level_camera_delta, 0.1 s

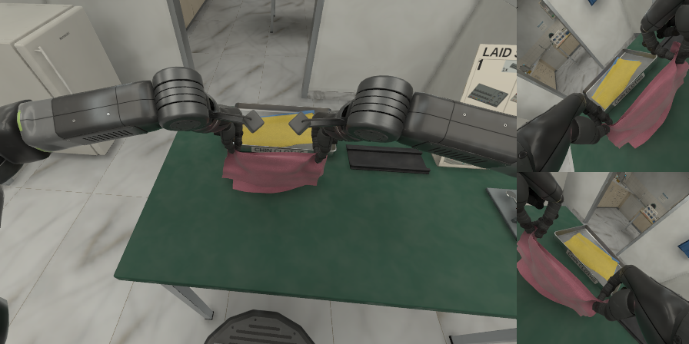R 133 396 368, 1 100 1, -13 -1 99, 8, tips 18 33 126, 19 45 116, 3 67 123, -10 40 66, -22 39 59. L -63 394 384, 0 100 1, -31 1 -95, 0, tips 16 -45 124, 26 -54 127, 4 -55 123, -10 -43 56, -22 -42 51. Base. Head 6 49. Camera 515, 0 78 62, 100 0 0

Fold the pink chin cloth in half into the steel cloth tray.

R501490501500500500492t501510497i501493497m500501500r500500500l500500499 L500489500500500500500t504468481i492520490m500510495r500500500l501501501 B500500500 E501500
